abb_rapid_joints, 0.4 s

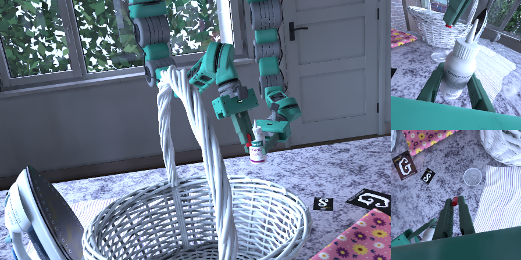R joints -11 13 51 50 146 112 138, 635 -97 180, 37 12 -92, 30 -95 -1, 13. L joints -16 -21 36 80 73 -43 127, 537 -48 119, 64 -73 -22, -75 -66 0, 46. Torso joints 246. Base. Camera 1584 -412 540, -94 17 -29, 22 97 -13
T_ROB_R: MoveAbsJ [-11.4,13.2,50.5,50.5,146.2,111.9,137.9], vmax, fine, tool0;
T_ROB_R: g_MoveTo 12.5;
T_ROB_L: MoveAbsJ [-15.6,-21.1,35.7,80.0,73.0,-43.5,127.2], vmax, fine, tool0;
T_ROB_L: g_MoveTo 46.0;
Set_torso [246.1];
Set_base [0.0,0.0,0.0];

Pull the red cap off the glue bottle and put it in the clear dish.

T_ROB_R: MoveAbsJ [-9.0,24.6,35.9,39.8,151.9,92.2,153.6], vmax, fine, tool0;
T_ROB_R: g_MoveTo 0.0;
T_ROB_L: MoveAbsJ [-15.6,-20.9,35.5,79.8,73.4,-43.4,126.7], vmax, fine, tool0;
T_ROB_L: g_MoveTo 36.8;
Set_torso [248.2];
Set_base [-0.1,0.0,0.0];
